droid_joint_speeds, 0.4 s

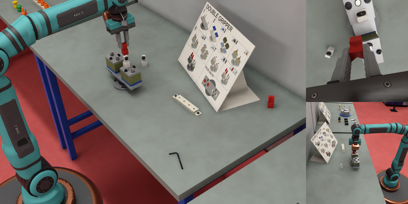R joints -5 -7 98 -1 89 -81, 582 48 188, 0 -1 -100, -100 7 0, 21. Base. Camera -162 -1376 1119, 41 67 -62, 82 -57 -8

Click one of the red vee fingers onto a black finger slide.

[-0.08, -0.04, 0.07, 0.00, -0.03, 0.06, 1.00, 0.000, 0.000, 0.000]
